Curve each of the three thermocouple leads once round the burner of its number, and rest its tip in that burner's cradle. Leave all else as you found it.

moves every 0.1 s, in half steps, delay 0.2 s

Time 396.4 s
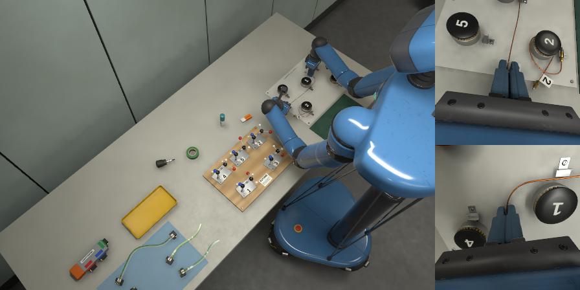C562 R617898577500600500446500416005e651832505 L581892524551568552572500430007e581837420

R480500505500444500500 L509510510
R478500501500442500500 L506508508
R476500499500442500500 L506504506
R476500499500442500500 L506502508
R478500497500442500500 L506502508
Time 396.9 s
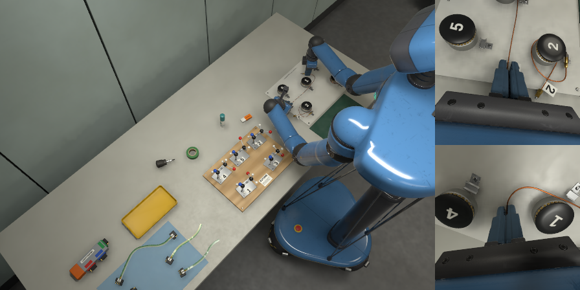C562 R613898578500600500498500400005e648831507 L584895527551568552572500430007e581835423

R478500495500444500500 L508500508
R478500495500444500500 L508498508
R480500493500442500500 L506498508
R479500491500442500500 L506500508
R481500491500446500500 L506500508
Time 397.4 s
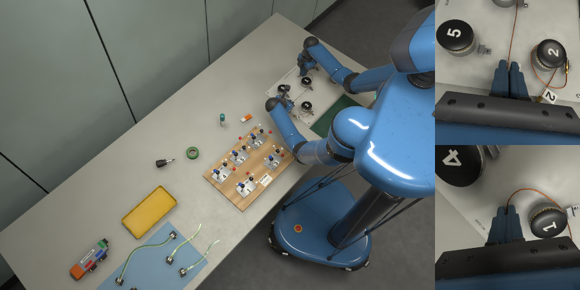C562 R606898577500600500550500413005e645829508 L586895529551568552572500430007e581835425

R485500491500456500500 L504500506
R494500496500484500500
R504502502500512500514 L498500498
R508502506500526500500 L496500496
R510504507500528500500 L496500496
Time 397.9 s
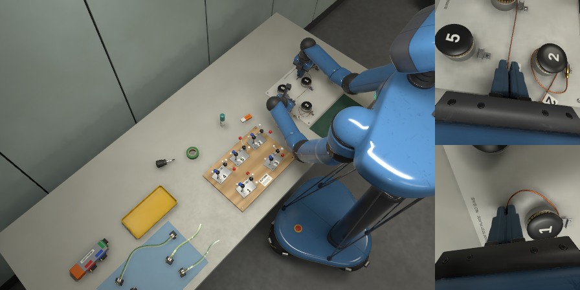C562 R603898576500600500575500434005e644829508 L587895530551568552572500430007e581834426

R508504506500518500500
L500500498
hold
hold
hold
